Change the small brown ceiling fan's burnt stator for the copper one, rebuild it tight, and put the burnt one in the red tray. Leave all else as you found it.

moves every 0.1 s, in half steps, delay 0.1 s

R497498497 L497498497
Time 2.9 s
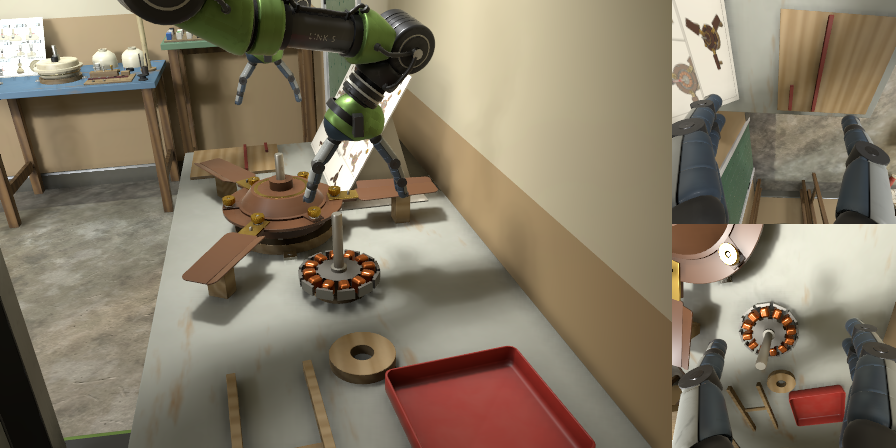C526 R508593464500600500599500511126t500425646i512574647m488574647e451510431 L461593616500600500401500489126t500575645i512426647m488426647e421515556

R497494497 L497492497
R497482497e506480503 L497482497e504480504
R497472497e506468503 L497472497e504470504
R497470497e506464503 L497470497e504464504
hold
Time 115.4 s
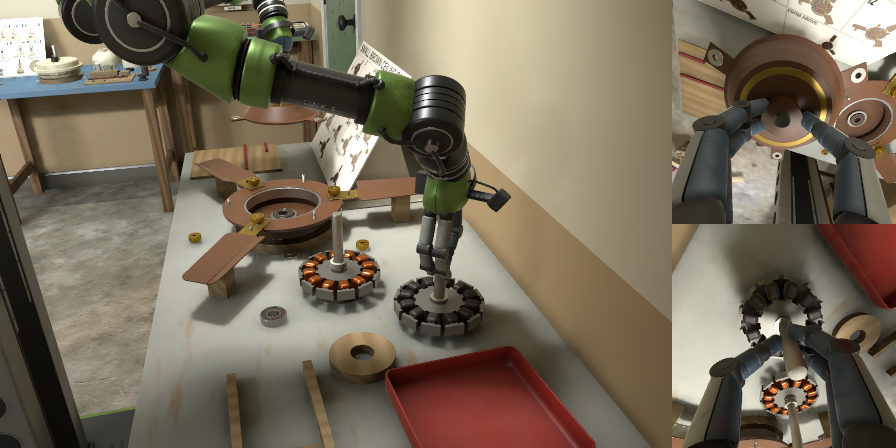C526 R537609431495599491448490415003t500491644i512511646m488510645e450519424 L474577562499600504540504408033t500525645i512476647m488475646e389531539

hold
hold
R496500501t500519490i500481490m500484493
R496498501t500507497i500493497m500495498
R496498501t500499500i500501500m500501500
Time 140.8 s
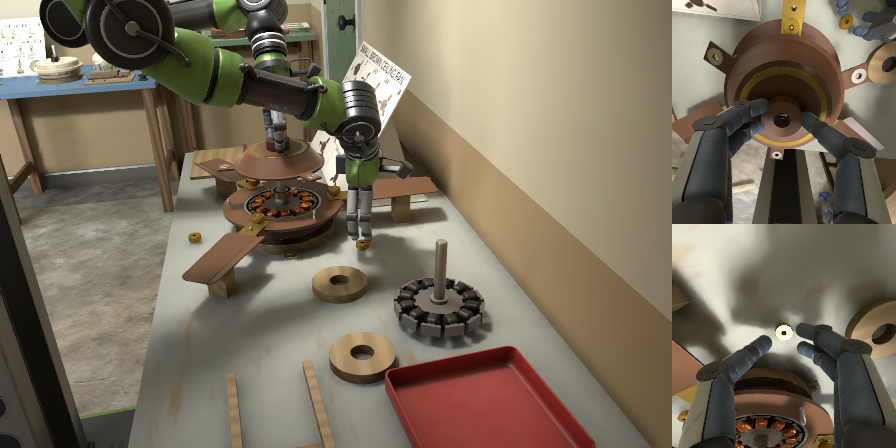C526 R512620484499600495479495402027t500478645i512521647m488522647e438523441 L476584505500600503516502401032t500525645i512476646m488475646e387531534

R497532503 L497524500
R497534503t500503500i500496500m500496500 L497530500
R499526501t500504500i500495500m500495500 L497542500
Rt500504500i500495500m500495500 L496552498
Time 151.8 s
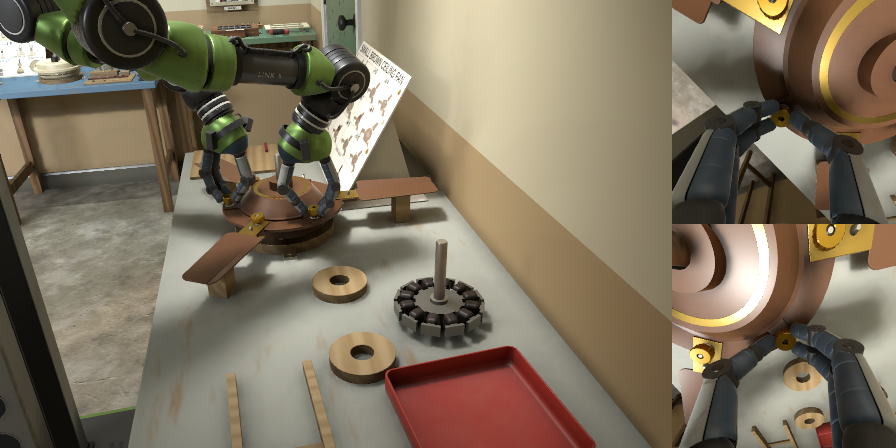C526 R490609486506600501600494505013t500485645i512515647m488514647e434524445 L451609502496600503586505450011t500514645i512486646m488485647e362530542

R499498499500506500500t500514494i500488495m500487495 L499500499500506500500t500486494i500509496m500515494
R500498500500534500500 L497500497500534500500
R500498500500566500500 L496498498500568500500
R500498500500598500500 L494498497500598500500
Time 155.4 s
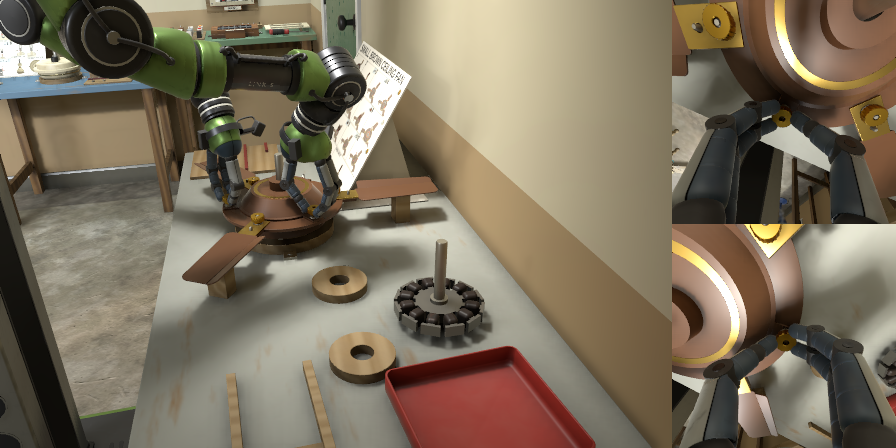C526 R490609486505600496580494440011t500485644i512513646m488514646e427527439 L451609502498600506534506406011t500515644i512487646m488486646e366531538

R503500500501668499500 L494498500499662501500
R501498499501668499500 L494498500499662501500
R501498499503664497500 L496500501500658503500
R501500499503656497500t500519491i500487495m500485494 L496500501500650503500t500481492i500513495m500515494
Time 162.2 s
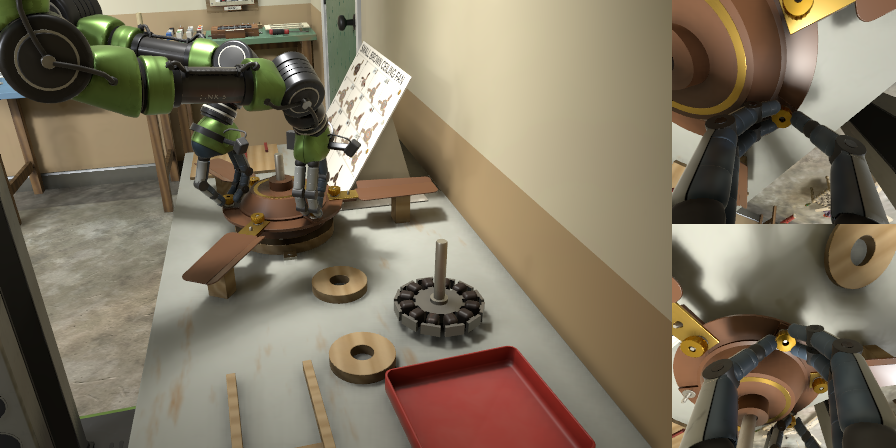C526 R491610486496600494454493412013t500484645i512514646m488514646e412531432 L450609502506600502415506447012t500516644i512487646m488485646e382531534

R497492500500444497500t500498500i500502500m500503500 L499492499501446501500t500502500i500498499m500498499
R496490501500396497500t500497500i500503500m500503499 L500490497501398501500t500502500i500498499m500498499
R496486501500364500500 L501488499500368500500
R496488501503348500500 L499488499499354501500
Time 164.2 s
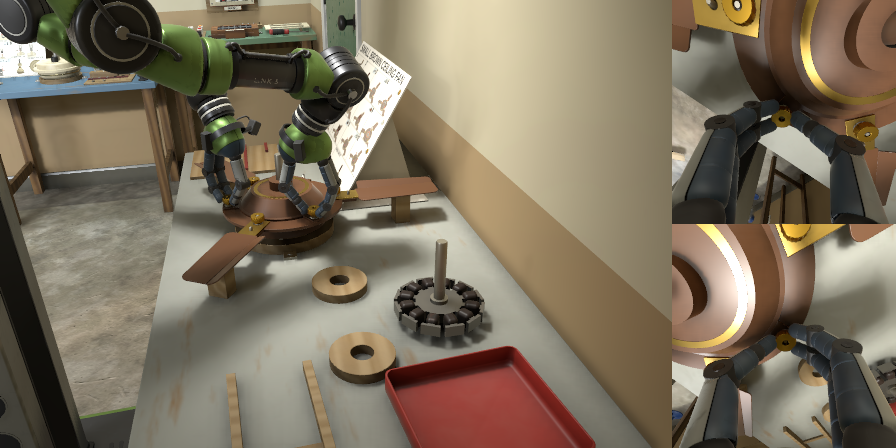C526 R490610486506600498593494463012t500485645i512513646m488514646e430526441 L451609502497600505557506418012t500515644i512487646m488486646e364530540

R501498501500662500500i500483493 L493500498497658500500
R503498500501666499500i500484493m500484493 L494498500496662501500m500514494
R501498499501670499500 L494498500497664503500t500480490
R501498499503666497500 L496498501497660503500
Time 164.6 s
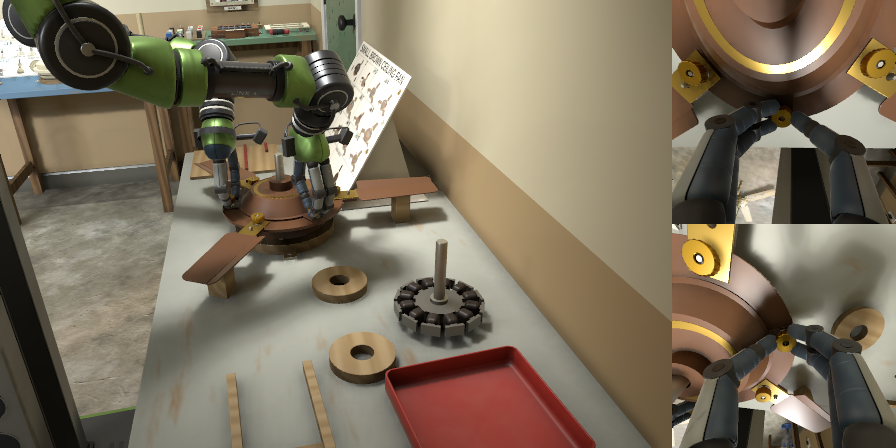C526 R491610486502600493534493406011t500485645i512513646m488514646e420529436 L450609502502600506478506403011t500515644i512487646m488486645e373531536

R501498499503658497500 L496498501500654503500
R501498499503632497500t500512495i500491497m500491497 L497498503500628503500t500489496i500509497m500508497
R500498500503586497500t500501500i500499500m500499500 Lt500499500i500501500m500501500
R499496501503524497500t500499500i500501500m500501500 L497496500500522503500t500501500i500499500m500499500
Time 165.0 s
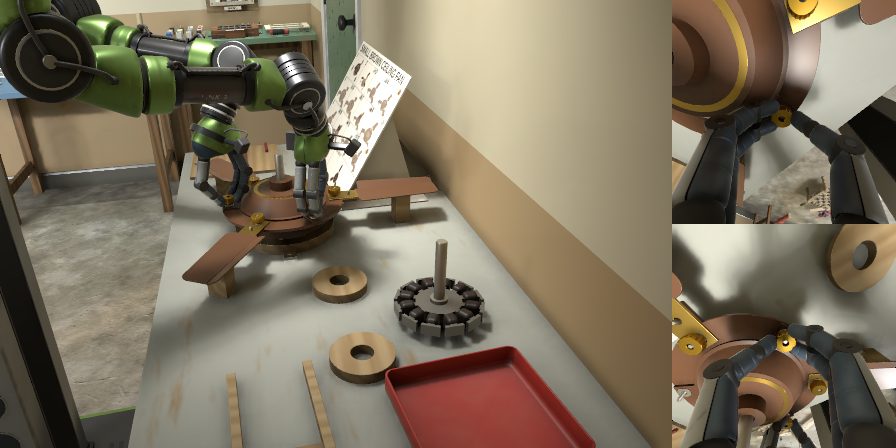C526 R491610486496600494456493411012t500484645i512513646m488514646e412531432 L450609502505600502416506446012t500516644i512486646m488486646e382531534

R497492500501456499500t500498500i500502500m500502500 L499494499501458501500t500502500i500498500m500498500
R496490501501404499500t500497499i500503499m500503499 L500490497501408501500t500502500i500497500m500498500
R496486501501368499500m500503499 L501488499500374500500
R496486501501350499500t500498500m500503500 L501486499500356500500m500499499
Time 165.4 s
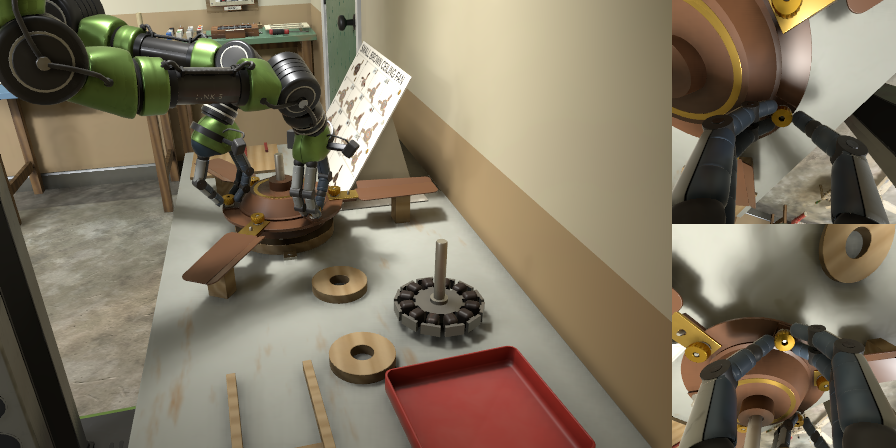C526 R491609486498600493474493404019t500480645i512516646m488517646e414531433 L450609502504600504428506431018t500518645i512483646m488483646e379532535

R496490501503340500500t500499500 L499490499499346499500
R496492501501336501500i500501500 L500494497499342499500
R496496498501336501500i500503500m500501500 L500498497499340499500t500501500i500498500m500498501
R496498498500338503500t500500501i500503501 L501500499499344499500t500502500
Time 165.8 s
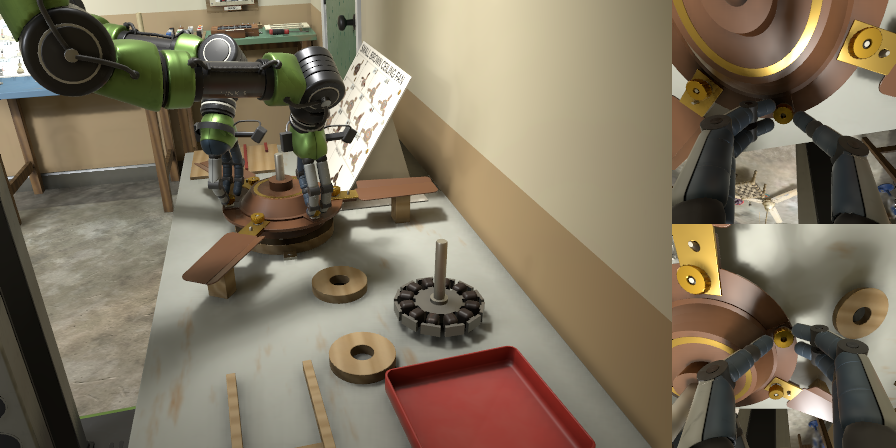C526 R490608486505600494554493416022t500479645i512518646m488519646e424528438 L451608502499600506501506400019t500519645i512482647m488482645e368531538

R496502498500350503500m500501501 L501504501497354497500i500498500m500498501
R497506497498362504500m500501500 L501506499499368496500t500502501
R496508496498388504500t500505500i500495500m500495500 L501508499497392494500t500497501i500505500m500504501
R497508497500424503500 L502508496499428496500i500505500m500504500
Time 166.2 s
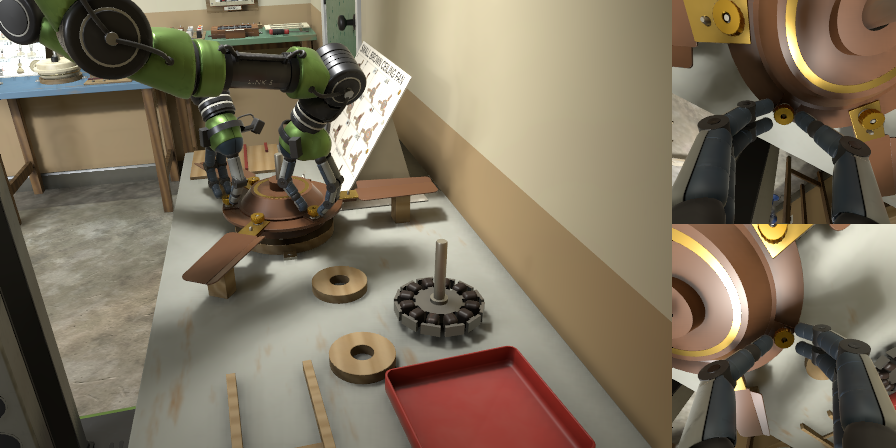C526 R490609486507600499598493480024t500479646i512520647m488520647e432525443 L451608502495600504570507429023t500521645i512480647m488480646e362530541

R497504497499458501500t500505500i500495500m500495500 L500506497499460496500t500495500i500505500m500505500
R497502500500480500500t500499500i500495500m500495500 L500502497500480497500t500494500i500505500m500505500
R497502500500506500500t500501500i500499500m500499500 L499500499501506499500t500497500i500501500m500501500
R499502501500544500500t500509496i500493497m500494497 L497500497500542500500t500492497i500506498m500506498
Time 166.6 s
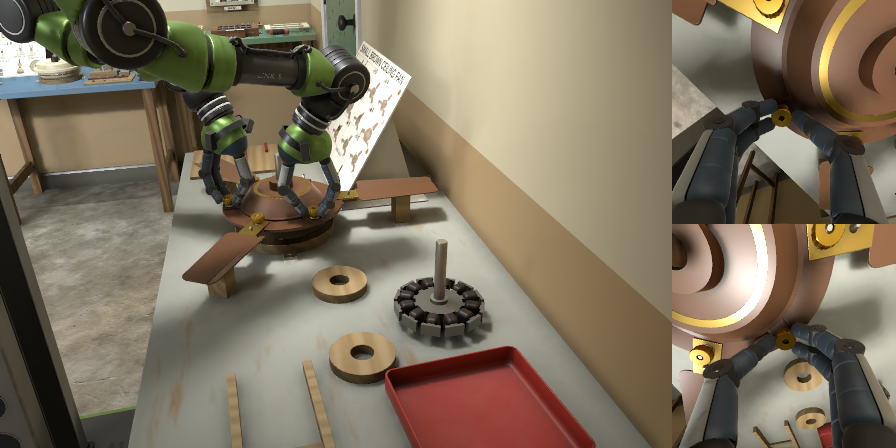C526 R490609486506600501600494506016t500482646i512516647m488515647e434524445 L451609502496600502585505448015t500516646i512485647m488484647e362530542

R499502501500580500500t500518492i500487494m500488495 L496502498500578500500t500484492i500513494m500513494
R499500501500612500500t500523488i500482492m500483492 L496502498500608500500t500478488i500519492m500518492
R499498501500634500500t500522489i500484493m500483493 L496500498500630500500t500480490i500516493m500515494
R501498501500650500500t500521490 L496498498499646499500t500479489i500517493m500515494
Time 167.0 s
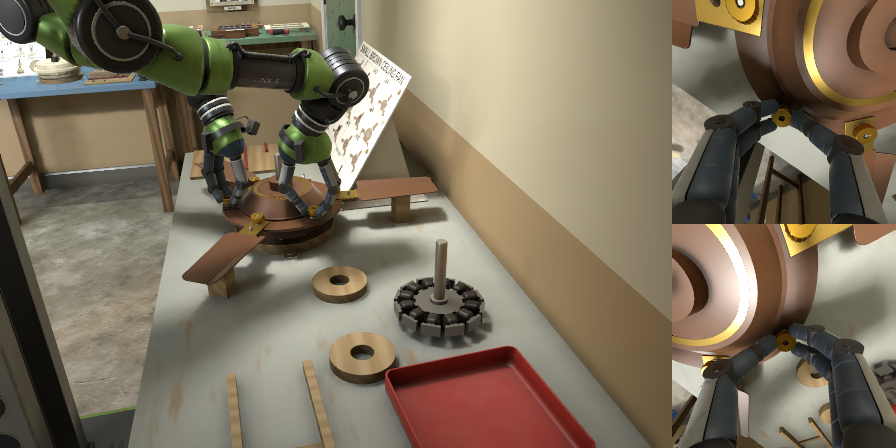C526 R490610486506600498594494466012t500485644i512514646m488514646e430526442 L451610502497600505560506420011t500515645i512486646m488487646e364530540

R501498501500662500500 L496498498497656500500
R503498500501666501500 L496498498497662500500m500514494
R501498499503670500500 L496498498499664501500
R501498499501666499500 L496498501497662503500
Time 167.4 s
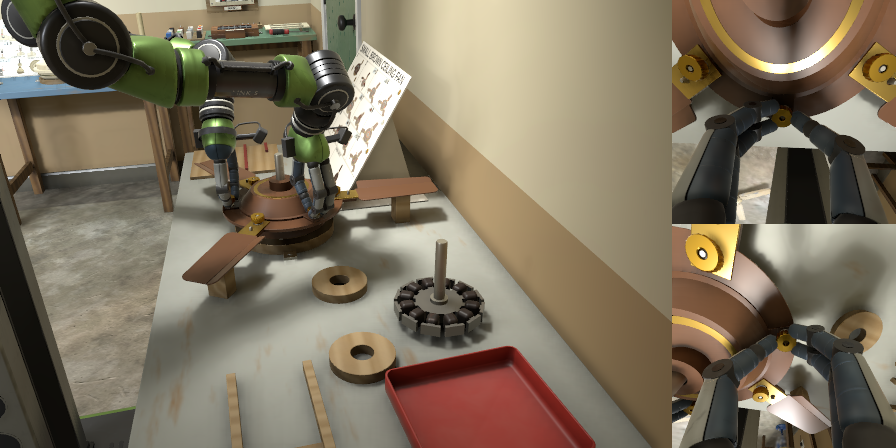C526 R490610486502600493538493408011t500485644i512513646m488514646e421529436 L450610502502600506483506402011t500515644i512486646m488487646e373531536

R501498499503660497500 L496498501498656504500
R501498499503640497500t500514494i500490496m500489496 L496498501498636504500t500486494i500511495m500509496
R500498500504596496500t500503499i500498499m500497499 L497498500500592503500t500497499i500503499m500502499
R499496499503538497500t500499500i500501500m500501500 L499496499500536503500t500501500i500499500m500499500
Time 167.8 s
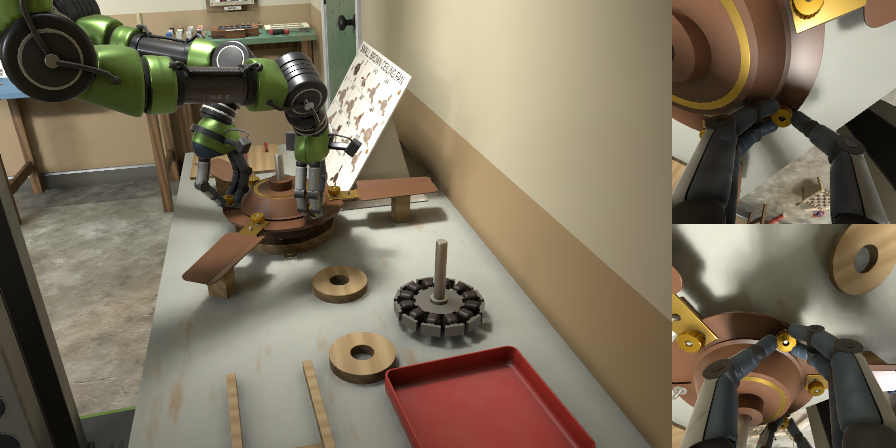C526 R491610486496600494458493409012t500485644i512514646m488514646e412531432 L450610502505600502418506443012t500515644i512486646m488486646e382531534

R497492500500468497500t500498500i500502500m500502500 L500492497501470501500t500502500i500498500m500498500
R497490500500414497500t500497500i500503500m500503500 L500490497501418501500t500503500i500497500m500498500
R496486501501374499500 L501488499500378500500
R496486501503352500500 L501488499500358500500t500502500
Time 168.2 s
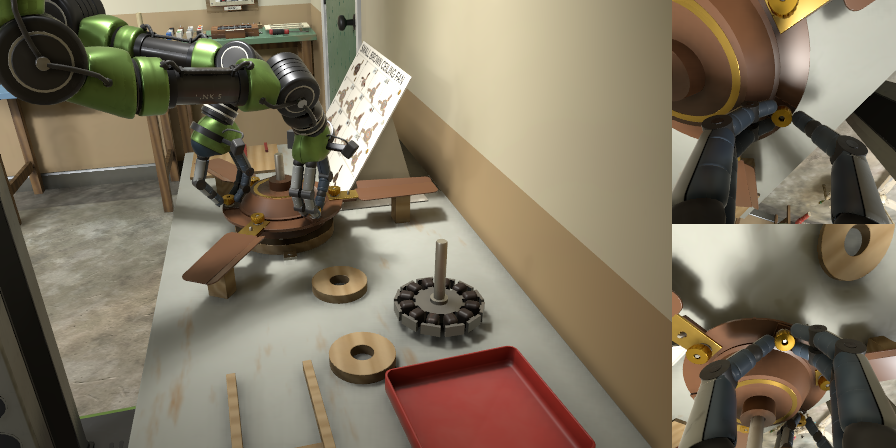C526 R491609486498600493471493405019t500481645i512517646m488517646e414531433 L450609502504600504426505433018t500519645i512483646m488483646e379532535

R496490501503342500500 L499490499500346500500t500500499
R496492501503338500500 L500492497499342499500t500501500i500498500m500498500
R496496498501336501500 L501496499499342499500
R496498498500336503500i500501500m500501500 L501500499499342499500i500498500m500498500
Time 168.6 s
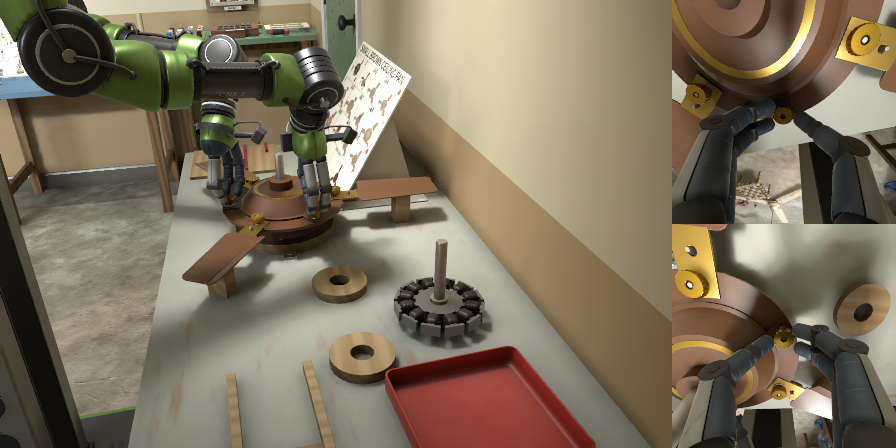C526 R490608486504600495550493414021t500480645i512518646m488518646e423529437 L451608502500600506496506400021t500520644i512481646m488482646e369531537

R496502498500346503500t500499500i500502500m500502500 L500504500497352497500t500501501m500498500
R497504497498360504500 L501506499499364496500t500501501
R497506497498380504500t500503501i500496501m500496501 L501508499499386496500t500497500i500504500m500504500
R496506498499416501500t500503501i500496501 L503506497499420496500t500496500m500504500
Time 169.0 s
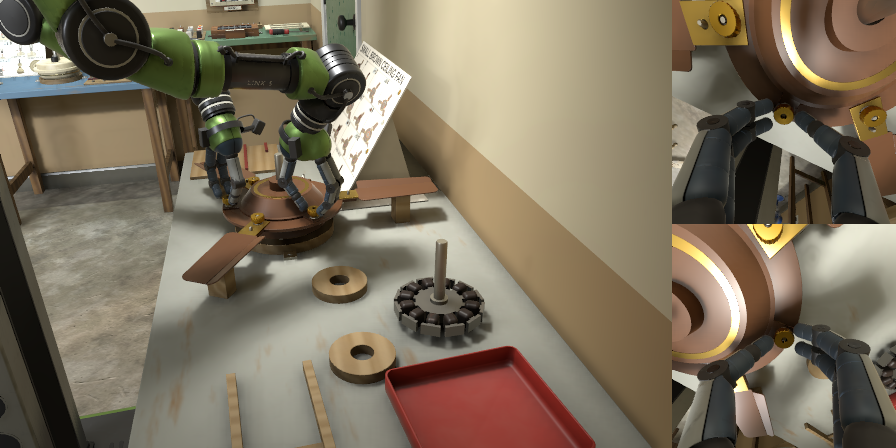C526 R490609486507600499597493477023t500480645i512519646m488519646e432525443 L451608502495600505568507427023t500521645i512480646m488480646e363530541

R496506498499452501500t500504501i500496500m500495500 L500506497499454496500t500496500i500504500
Rt500500501i500494500m500494500 Lt500496500i500504500m500504500
Rt500502499i500498499m500497499 Lt500496500i500504500m500499500
Rt500511495i500491496m500491496 Lt500495498i500504499m500504499
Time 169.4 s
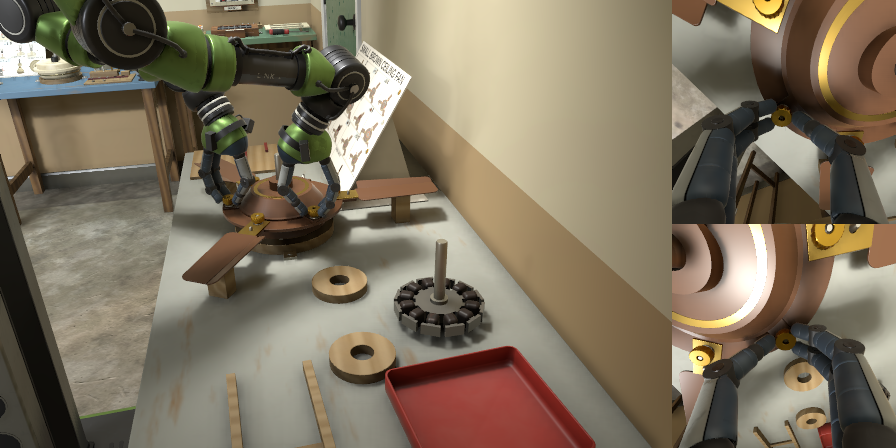C526 R490610486506600501600494505016t500482646i512515647m488515647e434524445 L451609502496600503585505448015t500516645i512484647m488483647e362530542

Rt500519491i500485493m500485493 Lt500487494i500510496m500511496
Rt500522489i500481492m500482492 Lt500483492i500514494m500516494
Ri500482493 Lt500487494i500512495m500512495
R499498499500510500500i500483493 L497500500500510500500t500485494i500513495m500512496
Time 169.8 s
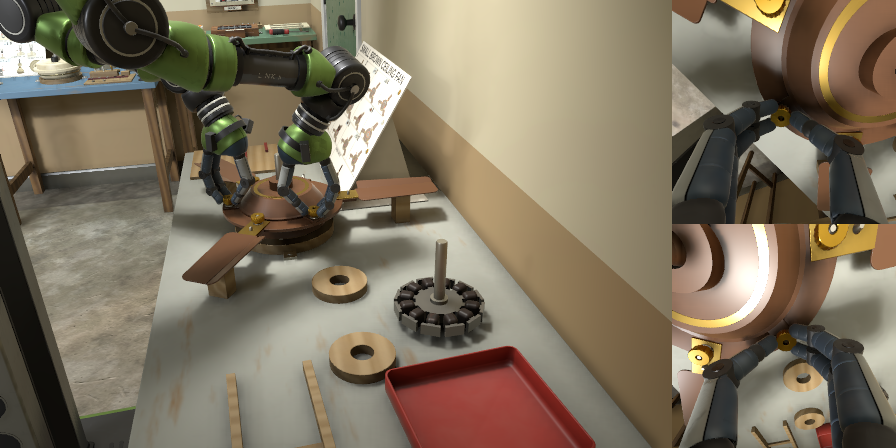C526 R490610486506600500600494506012t500485644i512514646m488514646e434524445 L451609502496600503585505448012t500514644i512485646m488485646e362530542

R499498499500542500500t500520491m500482492 L497500500500540500500
R500498500500576500500 L496500498500574500500t500484493i500514495m500513495
R500498500500610500500 L496500498500606500500t500482492i500515494m500514495
R501500501500636500500 L496500498500632500500t500480490i500516493m500515494
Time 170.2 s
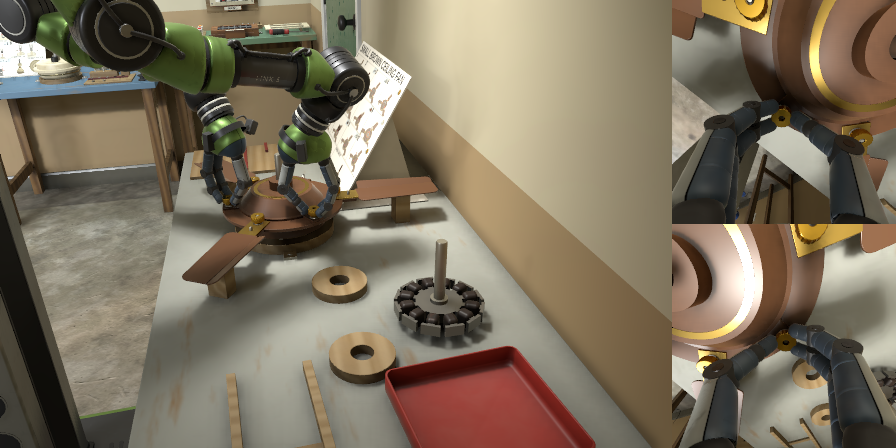C526 R490610486506600498597494476011t500485644i512513646m488513646e432525443 L451609502496600505567506426012t500515645i512486646m488486646e363530541

R501500501501654499500 L496500498499648499500t500479490i500516493m500515494
R501498501501664499500 L496500498497658500500
R501498501503668500500 L496500498497664500500
R503498500503670500500 L494500500497664503500
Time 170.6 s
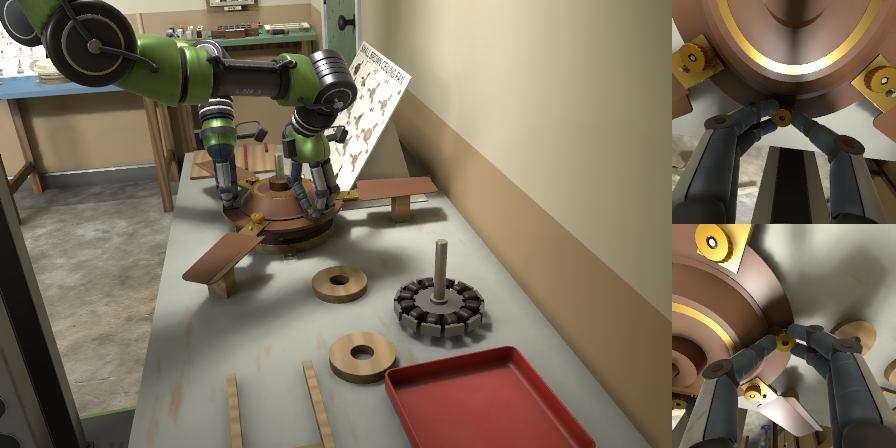C526 R490610486503600493548493413011t500485644i512513646m488513646e423529437 L450610502501600506494506400011t500515645i512486646m488486646e370531537

R501500499503666500500 L496498501497662503500
R501500499503660497500 L496498501498654504500
R501498499503640497500t500514494i500490496m500489496 L496498501500636503500t500486494i500511496m500510496
R500498500503596497500t500503499i500498499m500497499 L497498500500592503500t500497499i500503499m500502499
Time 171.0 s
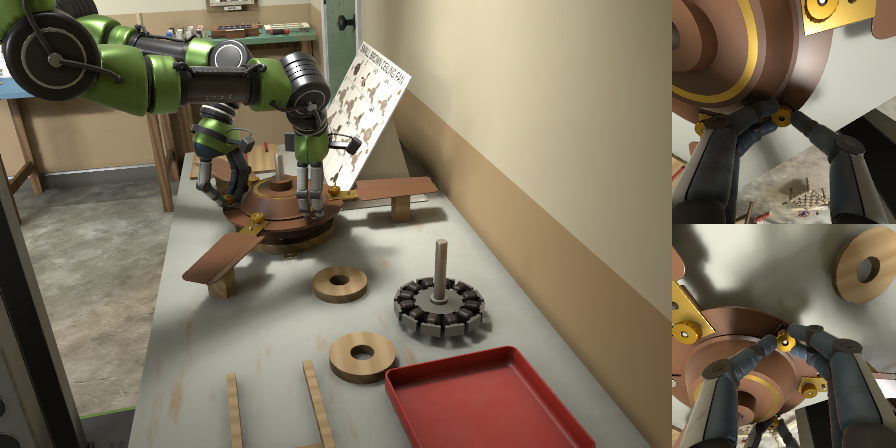C526 R491610486497600493466492406012t500484644i512513646m488513646e414531433 L450610502505600503423506437011t500515645i512486646m488486646e380532534

R500496500503540497500t500499500i500501500m500501500 L497494500t500501500i500499500m500499500
R499494501501470499500t500498500i500502500m500502500 L499484499t500502500i500498500m500498500
R496490501501414499500t500497500i500503500m500503500 L501470501500504500500t500503500i500497500m500498500
R496488501501374499500 L511450515500484500500t500504500i500497500m500497500
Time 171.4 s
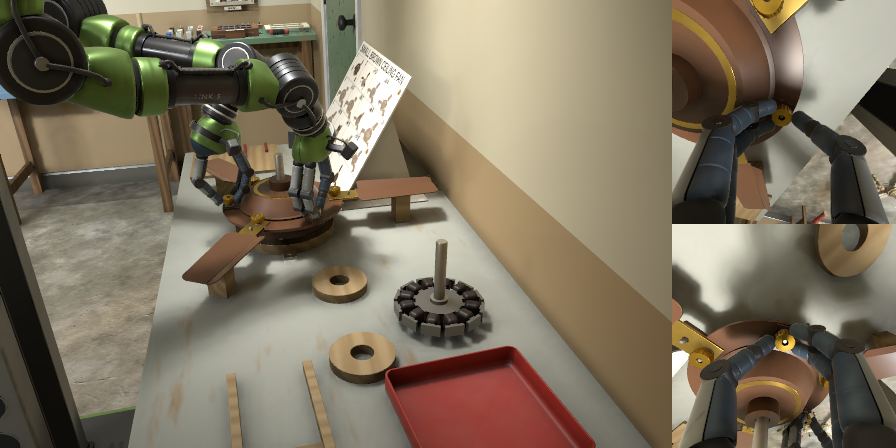C526 R491609486497600494463493407018t500481645i512516646m488516647e413531432 L450608502505600502411505455017t500518645i512483646m488483646e383531534

R496486501501352499500i500502500m500502500 L524438535500462500500i500497500
R496490501503342500500 L544448565500432500500i500497500m500497500
R496492501503338500500 L563468589500406500500t500502500
R497496500501336501500 L575492605500388500500m500498500
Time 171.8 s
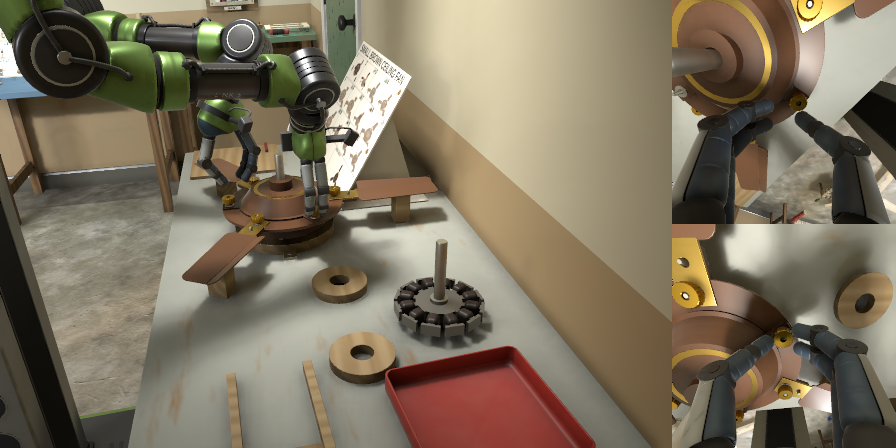C526 R490608486504600494541493409021t500480645i512517646m488518647e421529436 L456600509504600503427505432024t500521645i512480646m488480646e382531534

R496498498500336503500i500502500m500502500 L581506614500378500500i500499500
R496502498500336503500t500499500 L581520614500376500500
R494506497498342504500t500502501i500497500m500497500 L579530615501378499500
R494508497498378504500t500503501m500495500 L578540611501380499500
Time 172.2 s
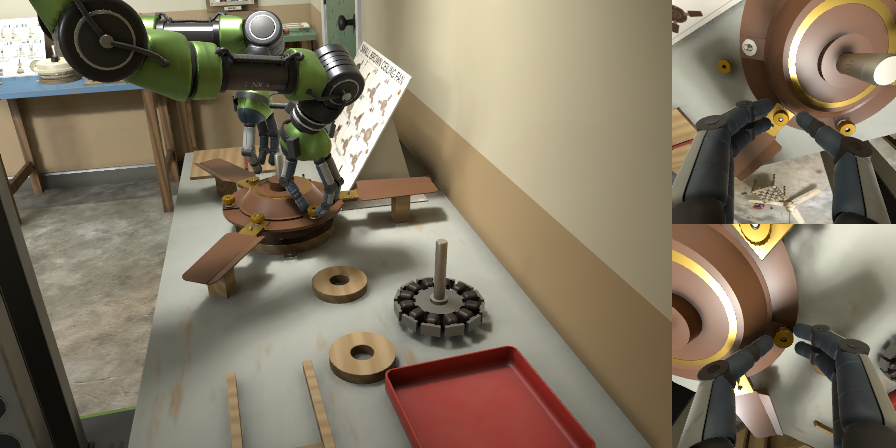C526 R490609486507600499596493472022t500480645i512518646m488519647e431526442 L468602527501600504483504402026t500522645i512479646m488479646e386531535

R496506498498424504500t500504500i500496500m500495500 L575550608501384499500
R496504498499462501500t500505500i500496500m500495500 L568564597501394499500
R497502497499482501500t500501500i500500501m500499500 L559576584501410499500
Rt500508497i500494498m500494498 L540576558501438499500
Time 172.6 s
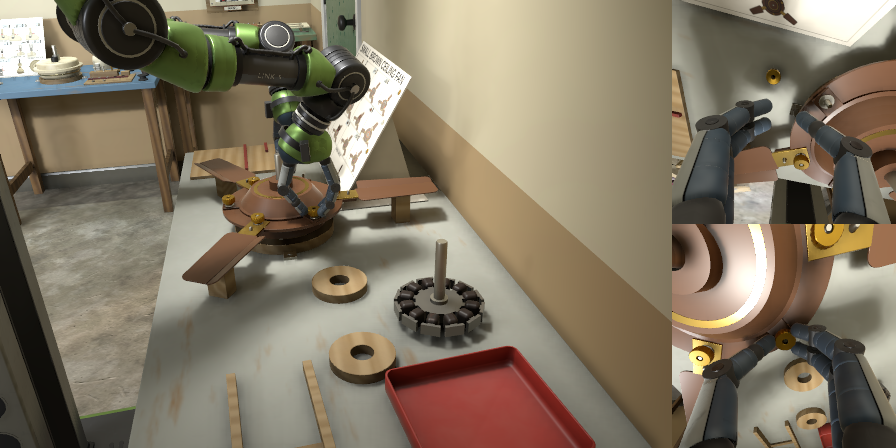C526 R490610486506600501600494506015t500483646i512516647m488515647e434524445 L480611543497600504540504408026t500522645i512479646m488479646e393530538

R499502499t500516492i500487494m500487494 L521566532501464499500
Rt500522489i500481492m500482492 L507544513
hold
Ri500483493
